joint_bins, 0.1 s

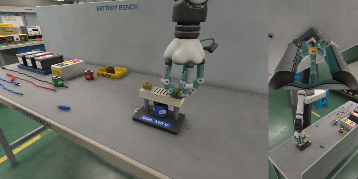R joints 47 54 77 0 49 130, 499 -469 935, 0 0 -100, -100 -4 0, 23, tips 0 -19 145, 19 -6 146, 12 15 146, -11 15 146, -19 -6 146. Torso joints 776. Base. Camera 95 -588 1128, 74 52 -42, 57 -82 -1

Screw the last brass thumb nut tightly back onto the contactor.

128 128 128 128 128 168 13 128 128 128 128 128 128 127 128 128 128 128 128 128 128 128 128 128 128 128
